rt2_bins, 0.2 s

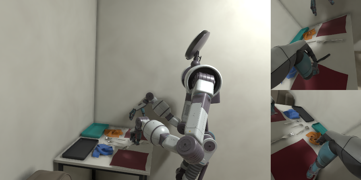R 506 -283 157, 0 0 -100, 92 39 0, 119, tips 21 -14 152, 30 130 154, 6 130 155. L 463 111 64, 0 -1 -100, -66 75 0, 0, tips 24 -46 133, 27 -68 136, 9 -55 83. Base. Camera 266 1489 704, 16 -98 -14, -98 -17 6

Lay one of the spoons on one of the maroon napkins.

0 128 128 128 128 128 128 0 128 128 128 128 128 128 128 128 128 131 138 128 128 128 146 255 129 128 129 128 128 128 128 128 128 128 128 128
